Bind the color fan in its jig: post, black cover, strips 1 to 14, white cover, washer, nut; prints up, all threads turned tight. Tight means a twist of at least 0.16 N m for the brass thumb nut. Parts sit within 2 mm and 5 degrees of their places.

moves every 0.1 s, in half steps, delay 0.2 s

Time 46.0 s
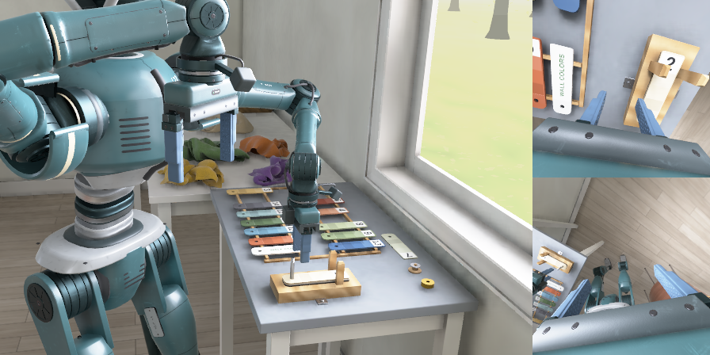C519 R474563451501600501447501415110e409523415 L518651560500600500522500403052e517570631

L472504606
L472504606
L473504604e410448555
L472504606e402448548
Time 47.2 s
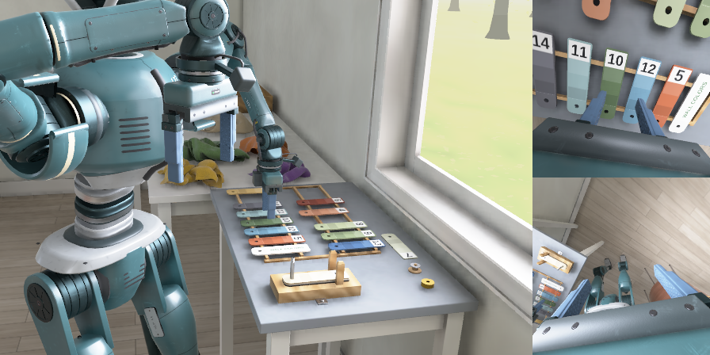C519 R474563451501600501447501415110e409523415 L500653627500600499522499402052e467536654

L473504604e482476492
L473504604e476490498
L472504606503502499500e464504503
L472502606e448516507
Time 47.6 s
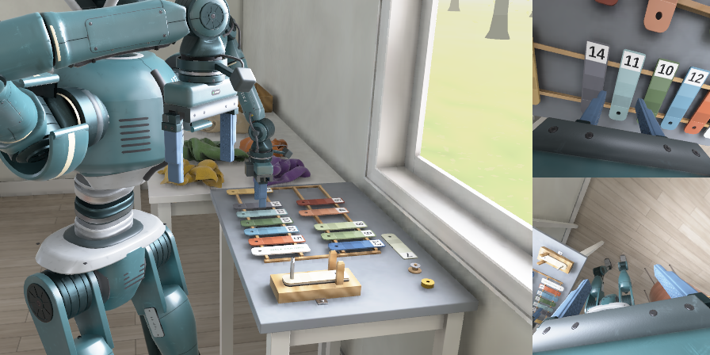C519 R474563451501600501447501415110e409523416 L494654649500600499522499402052e463531653

L472504606e440530510
L471504605e444540510
L471508601e449546508
L473510593
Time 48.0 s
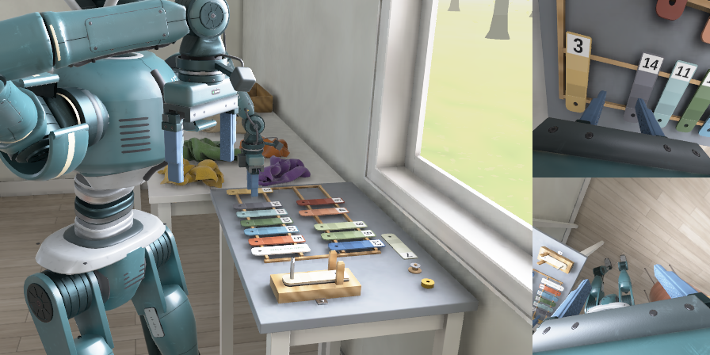C519 R474563451501600501447501415110e409523416 L488655672500600500522500402052e451537654

L481518570
L491524541502500501500
L497518517
hold
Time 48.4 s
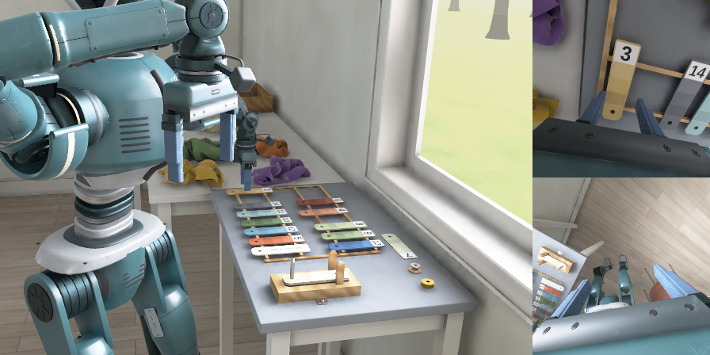C519 R474563451501600501447501415110e409523415 L483659687500600500522500402052e446546656

hold
hold
L501510498
L500518500
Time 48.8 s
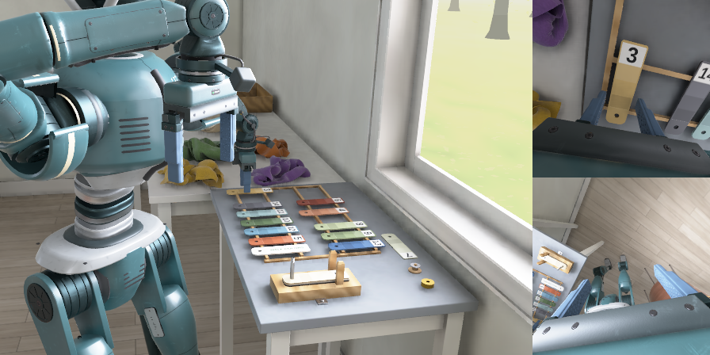C519 R474563451501600501447501415110e409523415 L483659687500600500522500402052e447547656

L500514500500500500481
hold
hold
hold
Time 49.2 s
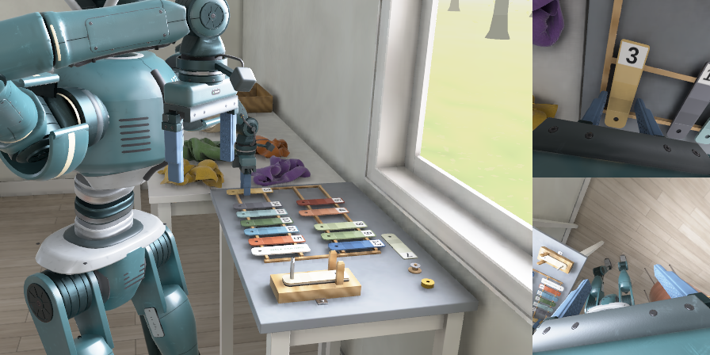C519 R474563451501600501447501415110e409523416 L483662687500600500521500402040e447549656

hold
L500500500500500500493
L500500500500500500504
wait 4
L502482492
L507466476
L514466443
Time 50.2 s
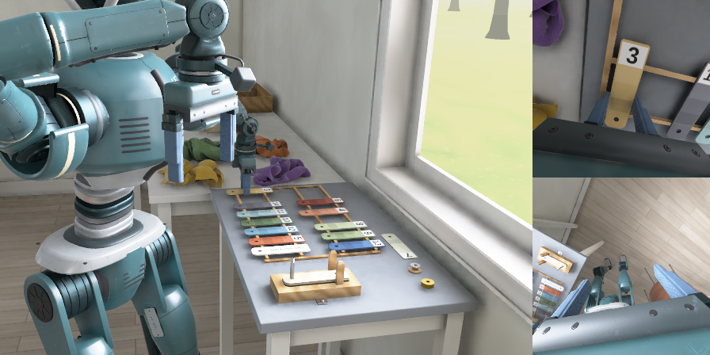C519 R474563451501600501447501415110e409523416 L484661686500600500521500402039e447547656

L523476414e519448490
L530482398e538448489
L530484393498500499500
L529486392
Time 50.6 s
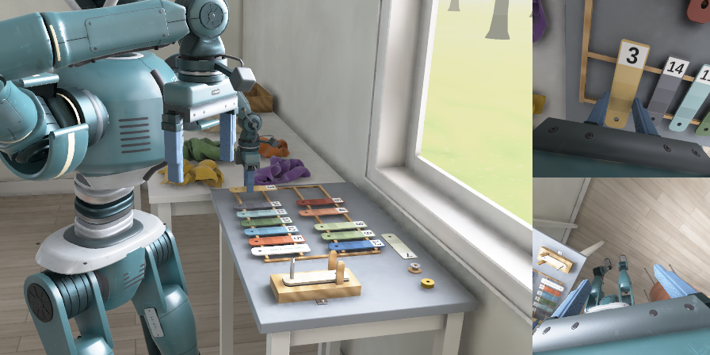C519 R474563451501600501447501415110e409523416 L488655671500600501521501402039e452536654

L529488392e563464485
L527488391e551476487
L527488391
L529486392
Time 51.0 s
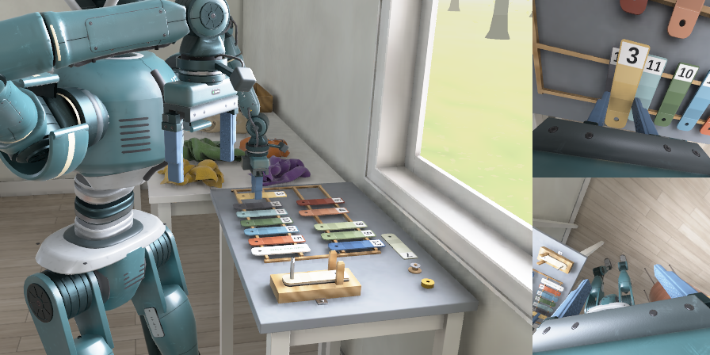C519 R474563451501600501447501415110e409523416 L494652648500600501521501402039e465528651

L530486393
L529486395
L528486394
L528486394497500501500
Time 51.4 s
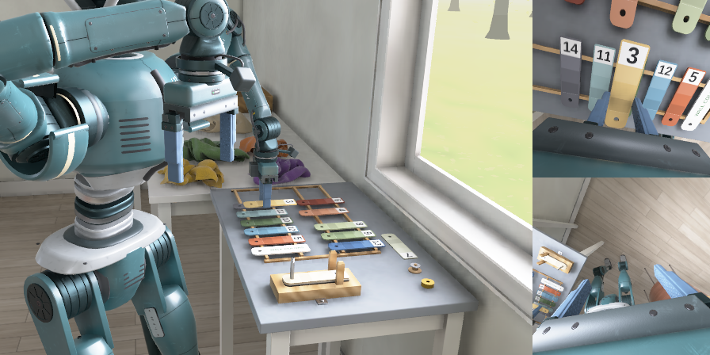C519 R474563451501600501447501415110e409523416 L500648625500600501521501402039e469531652

L528488394
L528488394
L529486392
L529486392
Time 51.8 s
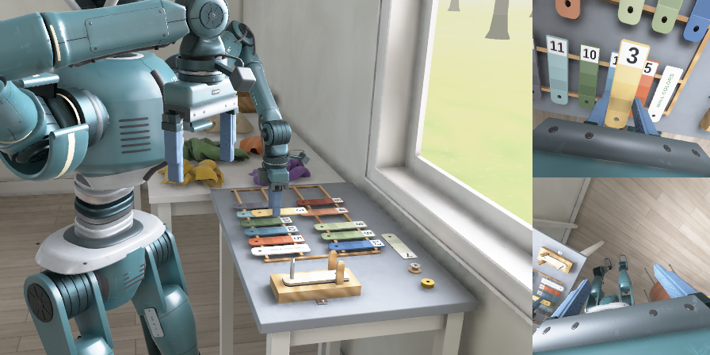C519 R474563451501600501447501415110e409523416 L506646603500600500521500402039e480542653

L529486392
L529486392
L528486394
L526486393
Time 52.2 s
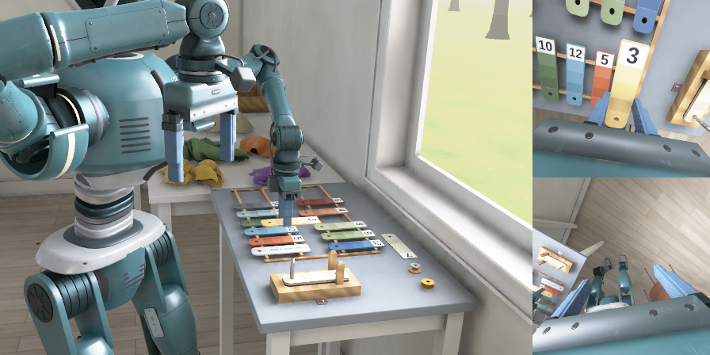C519 R474563451501600501447501415110e409523416 L513642580500600500521500402039e499557647

L526486393
L529488392e580550412
L528490394
L524496404
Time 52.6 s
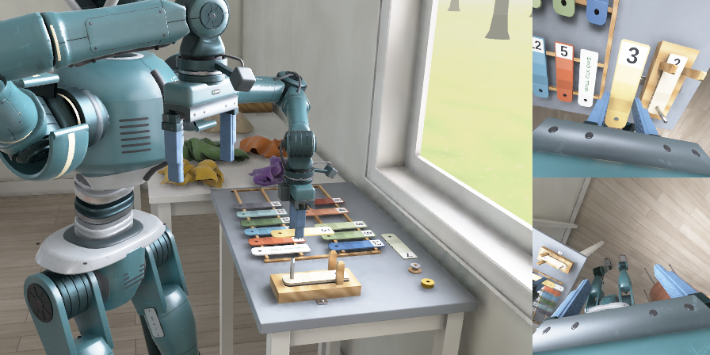C519 R474563451501600501447501415110e409523416 L519640558500600500521501402039e517571631

L518502419
L514506443
L508508465
L504508484
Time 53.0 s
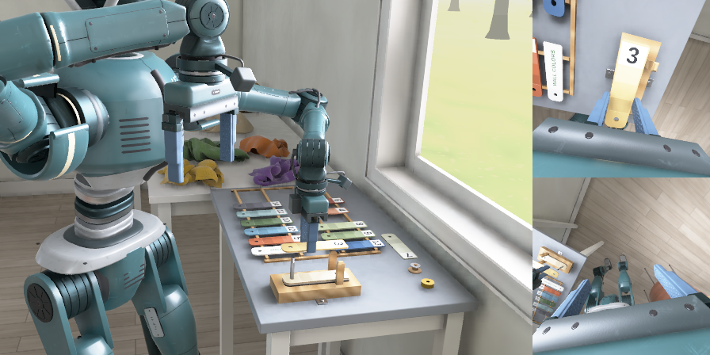C519 R474563451501600501447501415110e409523416 L523640541500600501521501402039e526577615

L502508497
L502506501
hold
hold
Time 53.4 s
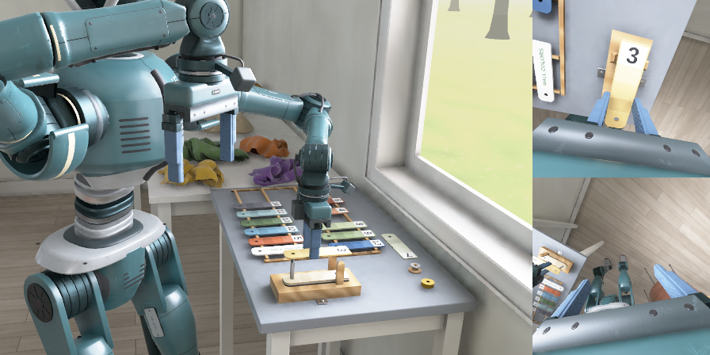C519 R474563451501600501447501415110e409523416 L524641539500600500521500402039e527578613

hold
L497504501
L498510499
L500522500
L500528500
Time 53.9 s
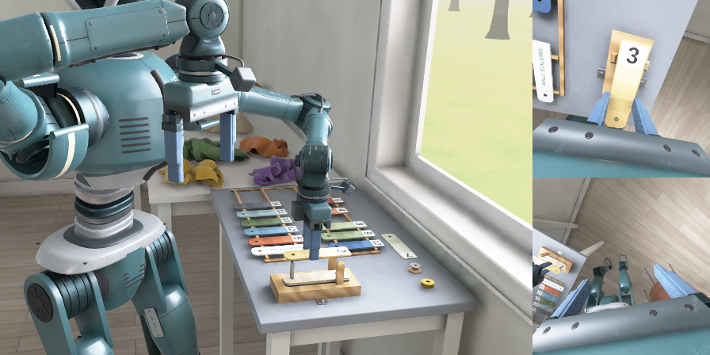C519 R474563451501600501447501415110e409523416 L524642539500600500521500402039e527579613

L500520500
hold
hold
hold
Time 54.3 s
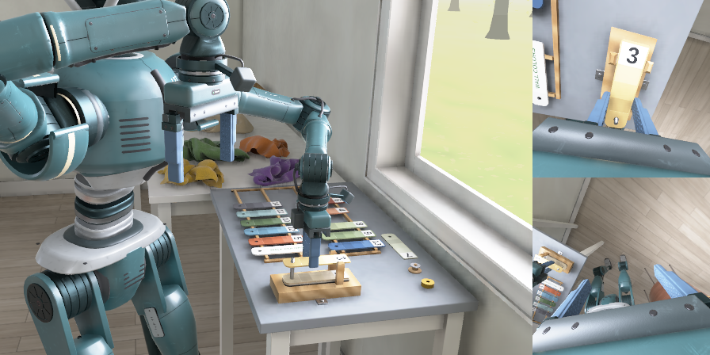C519 R474563451501600501447501415110e409523416 L524646539500600500521500402039e527580613

L500518500
L500538500
L500544500
L500538500500498500513
L500524500
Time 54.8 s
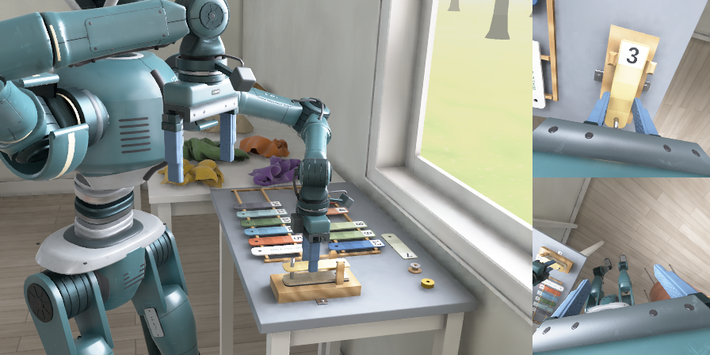C519 R474563451501600501447501415110e409523416 L524651539500600500521500402039e526583612

L500510500
hold
hold
hold
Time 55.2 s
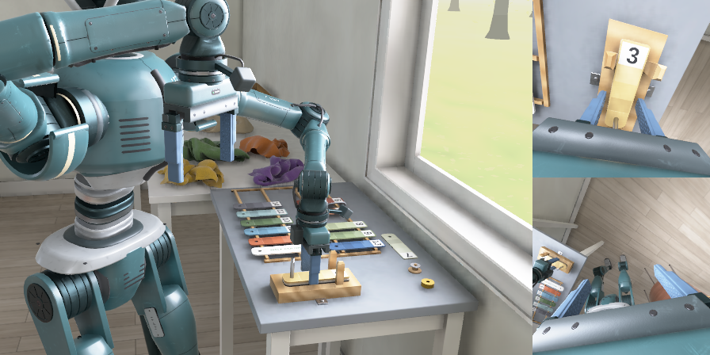C519 R474563451501600501447501415110e409523416 L524655539500600500522500402052e526584611

L501482510
L503468523
L510472556
L514484588
L518496607
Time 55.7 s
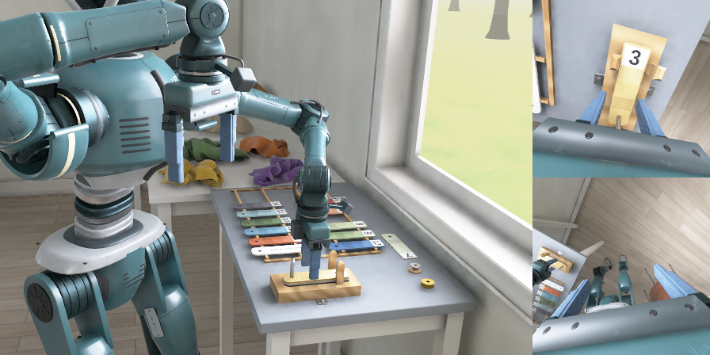C519 R474563451501600501447501415110e409523416 L524651542500600500521500402052e524580617

L516502610
L517504608
L517504608
L517506608500498500500
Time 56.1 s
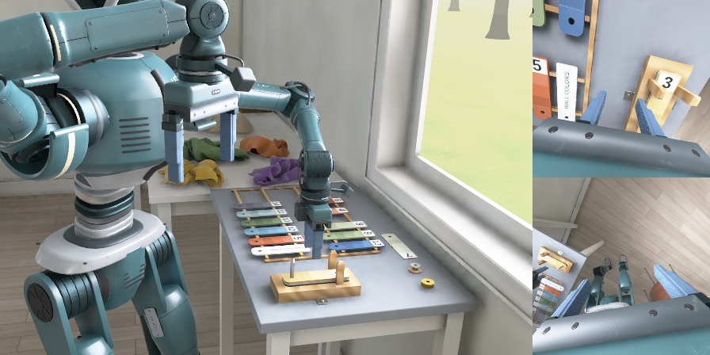C519 R474563451501600501447501415110e409523416 L528650564500600500522500402052e513570636

L516508610
L516508610
L517506608
L517506608e450462527
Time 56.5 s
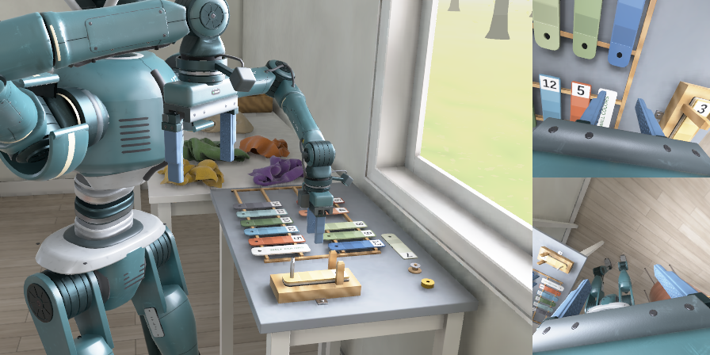C519 R474563451501600501447501415110e409523416 L531652587500600500523500403052e500558646

L516508610501498498500e453470522
L519508609
L517506608
L517506608
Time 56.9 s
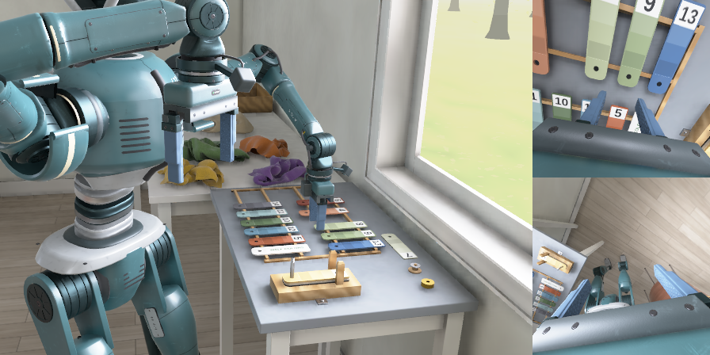C519 R474563451501600501447501415110e409523416 L534653611500600500523500403052e490551651

L514508609
L515508607
L516512601
L512520573502500501500
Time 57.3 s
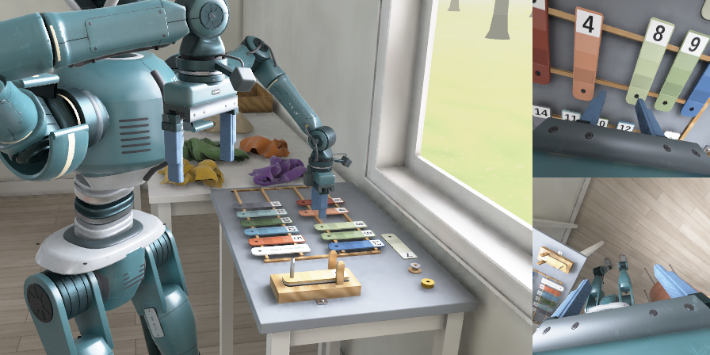C519 R474563451501600501447501415110e409523416 L537655634500600499524499403052e487547652

L507524541
L502518517
hold
hold
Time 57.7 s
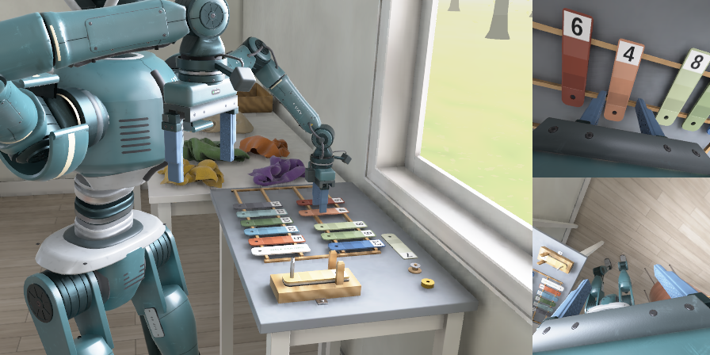C519 R474563451501600501447501415110e409523416 L539659647500600500524500403052e489549652

hold
L500508500
L500516500
L501514498500500500481
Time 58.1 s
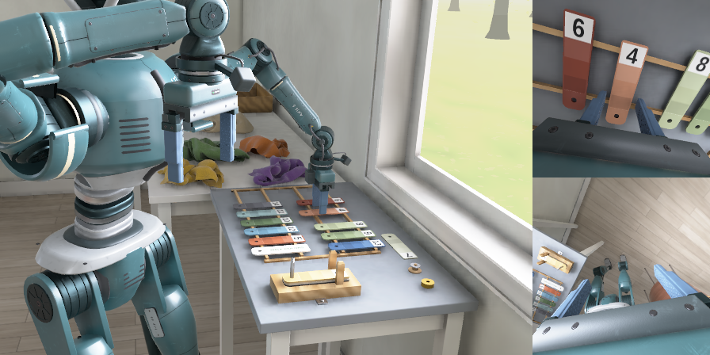C519 R474563451501600501447501415110e409523416 L539659647500600500524500403052e489550652

L501506498
hold
hold
hold
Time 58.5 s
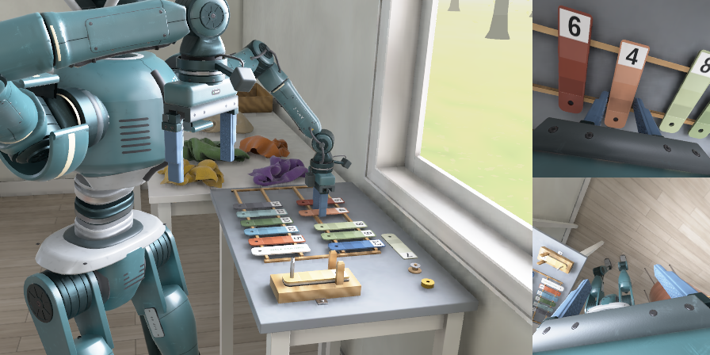C519 R474563451501600501447501415110e409523416 L539662647500600500524500403040e490551651

hold
L500500500500500500493
L500500500500500500504
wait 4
L499482490e483492506
L496464475
L489462441
L484470411
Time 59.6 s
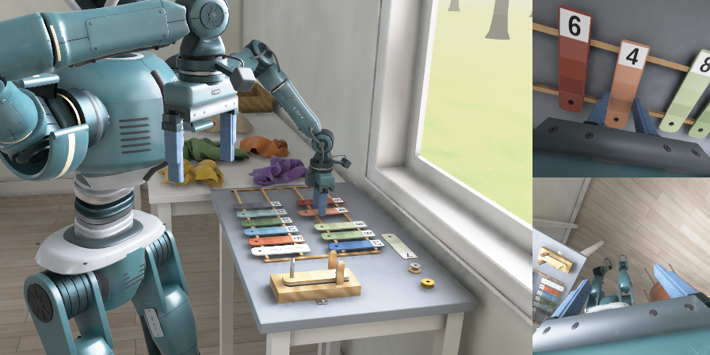C519 R474563451501600501447501415110e409523416 L539659646500600500524500403039e487549652

L485476393
L484478390
L482478389498502499500
L484478390
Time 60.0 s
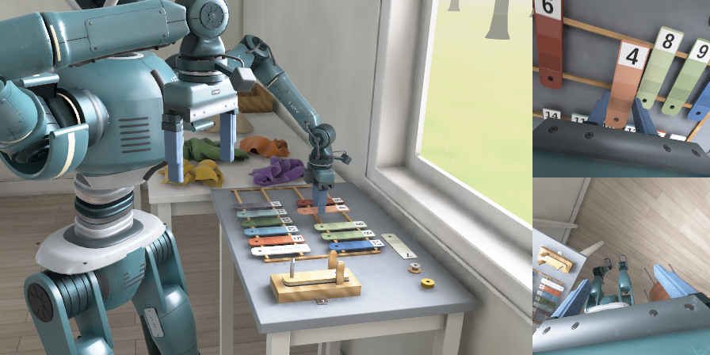C519 R474563451501600501447501415110e409523415 L536653627500600501524501403039e488548652

L485480388
L483480387499500502500
L482480389
L484480390
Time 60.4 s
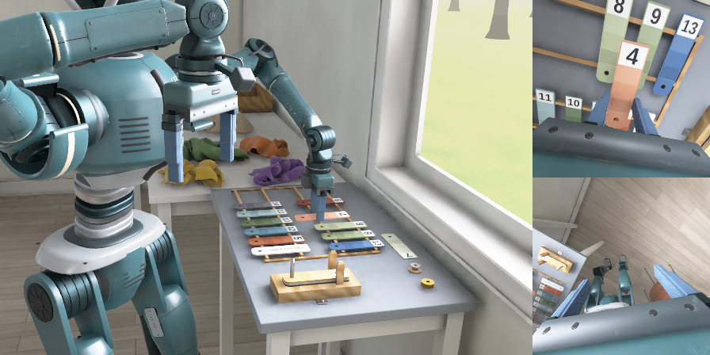C519 R474563451501600501447501415110e409523416 L533648603501600500523500403039e494552650

L483480387
L482478389500502500500
L482478389
L484480390e567550439
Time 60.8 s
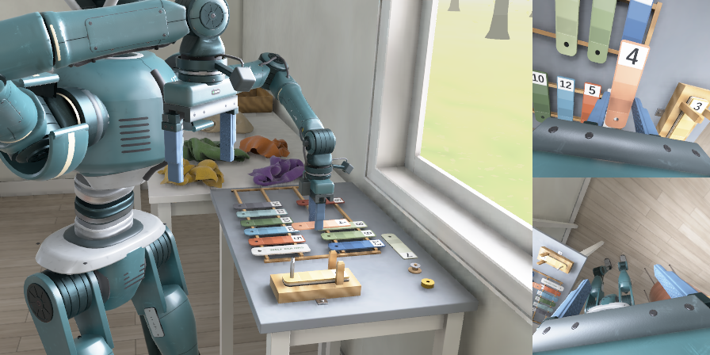C519 R474563451501600501447501415110e409523416 L530644580500600500522500403039e505562643

L482482389e569546422
L484484390
L484494399499502502500
L486502414
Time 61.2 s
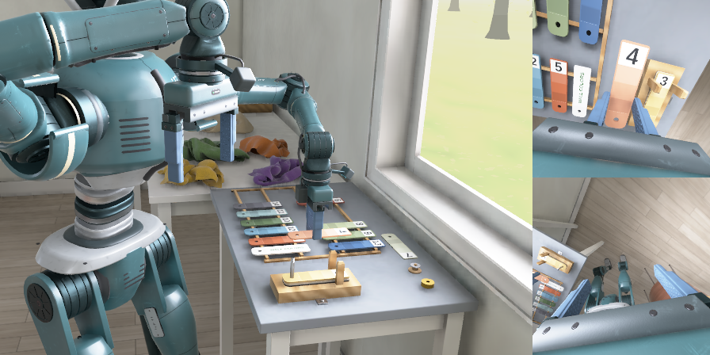C519 R474563451501600501447501415110e409523416 L526639556501600501522501402039e520573627

L491506438
L495506460498500499500
L496508482
L497510496
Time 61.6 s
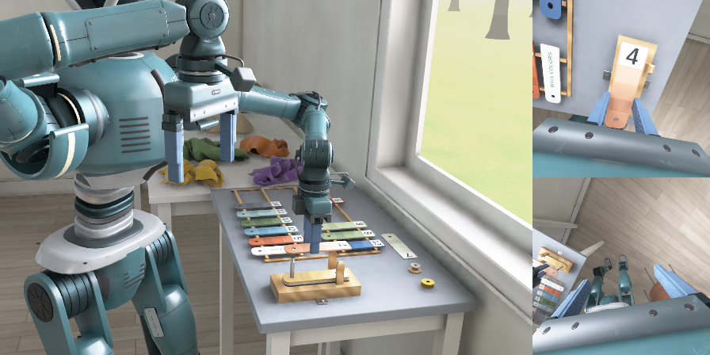C519 R474563451501600501447501415110e409523415 L524640540500600500521500402039e526579614

hold
hold
L500500500
hold
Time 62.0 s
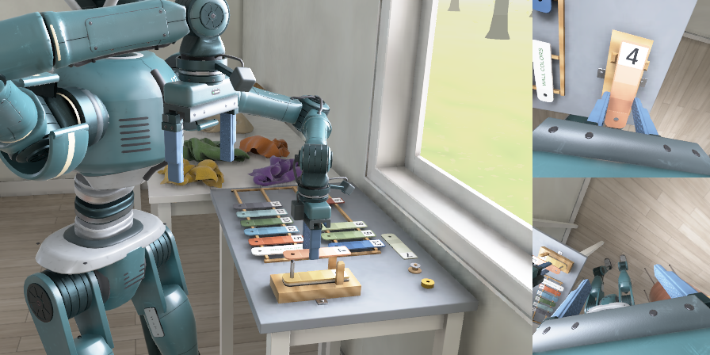C519 R474563451501600501447501415110e409523415 L524641539500600500521500402039e526580613

hold
L501504498
L501510498
L500520500
L500528500
L500520500
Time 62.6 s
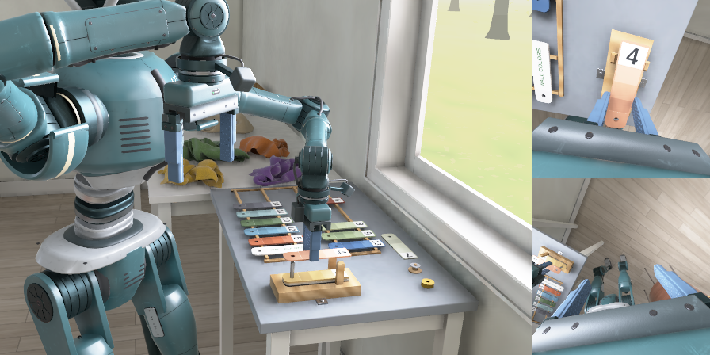C519 R474563451501600501447501415110e409523415 L524643539500600500521500402039e526581613

hold
L500500500
hold
L500502500
L500516500
L500532500
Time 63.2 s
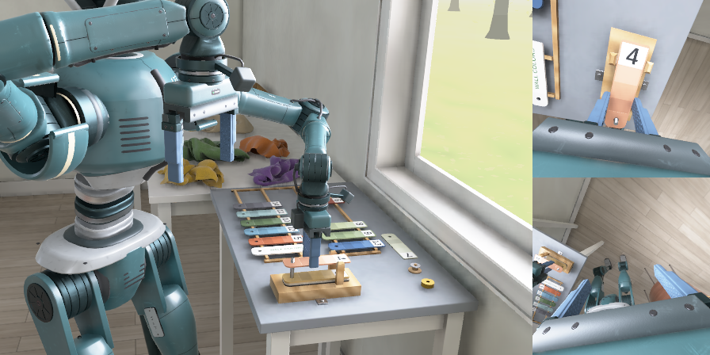C519 R474563451501600501447501415110e409523415 L524646539500600500521500402039e526582613

L500540500
L500538500500500500513
L500522500
L500508500
